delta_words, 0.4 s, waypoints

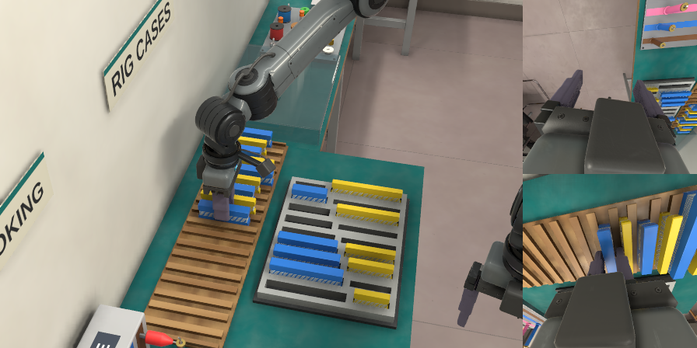R -64 913 969, 0 100 0, 23 0 97, 24. L 320 725 546, 0 100 0, -88 0 48, 94. Base. Camera 953, 1 65 76, 100 -1 0

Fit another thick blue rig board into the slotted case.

R down 1 tipaway 0 close 24 L right 0 B500500500
